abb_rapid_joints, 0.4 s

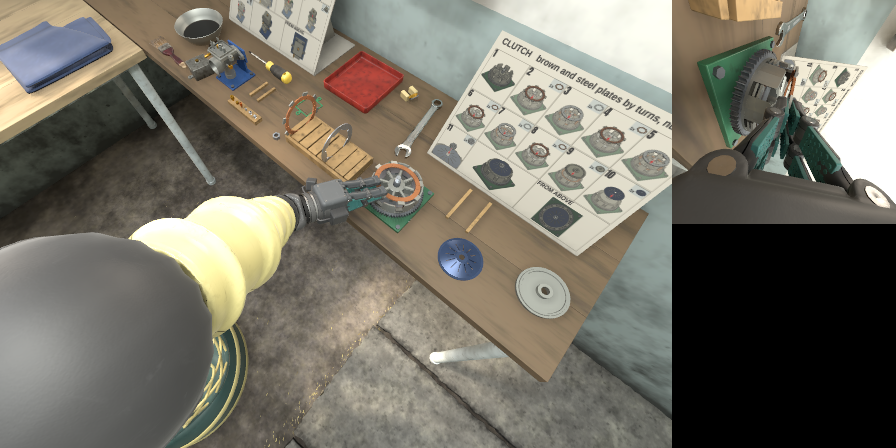R joints 139 19 19 125 25 70 58, 812 -239 81, 93 -29 -23, 22 -6 97, 3. Torso joints 430. Base. Camera 507 -465 691, 27 33 -91, 74 -67 -2
MoveAbsJ [139.4,18.6,18.8,124.6,25.5,70.0,57.5], vmax, fine, tool0;
g_MoveTo 2.8;
Set_torso [430.1];
Set_base [0.0,0.0,0.0];

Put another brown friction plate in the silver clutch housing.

MoveAbsJ [140.6,18.6,19.2,126.5,26.1,70.9,57.6], vmax, fine, tool0;
g_MoveTo 17.8;
